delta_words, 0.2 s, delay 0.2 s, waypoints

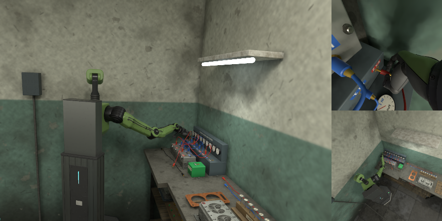R 274 575 2005, 92 38 -8, 1 19 98, 0, tips 17 38 106, 21 61 108, 7 46 62, -10 43 55. Base. Camera 1513, 1 16 99, 100 -5 0

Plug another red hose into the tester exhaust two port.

R right 1 down 1 near 1 tipaway 0t503520486i501480486m500500498r500500500 B500500500
